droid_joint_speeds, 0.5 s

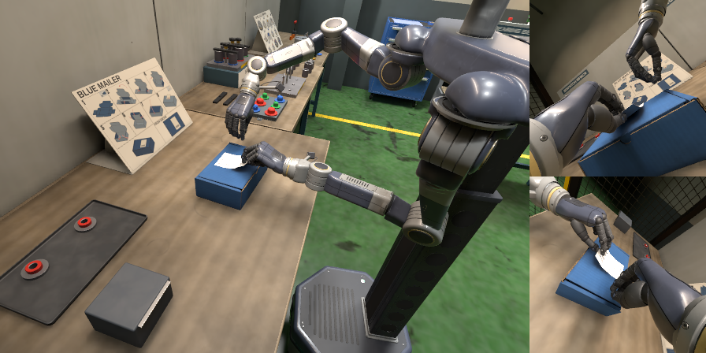R joints 46 95 -113 72 -31 49 103, 546 -167 975, 3 13 -99, 25 96 14, 0, tips 15 41 124, 21 51 126, 4 49 125, -13 51 121, -27 53 109. L joints 55 -21 -79 95 59 9 -80, 507 -49 956, 80 -18 -58, -56 14 -82, 0, tips 19 -39 124, 23 -49 124, 6 -48 122, -10 -43 56, -22 -41 51. Torso joints 621. Base. Camera 379 710 1481, 7 -79 -61, -99 -14 8

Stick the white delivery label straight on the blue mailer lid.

[0.00, 0.00, 0.00, 0.00, 0.00, 0.00, 0.00, 1.00, 0.000, 0.000, 0.000, 0.000, 0.000, 0.000, 0.000, 0.000, 0.000, 0.000, 0.000, 0.000, 0.000, 0.000, 0.000, -0.01, 0.01, 0.02, 0.01, 0.00, -0.03, -0.01, 1.00, -0.002, 0.000, -0.002, 0.000, 0.000, 0.000, 0.000, 0.000, 0.000, 0.000, 0.000, 0.000, 0.000, 0.000, 0.000, 0.000, 0.000, 0.000, 0.000]
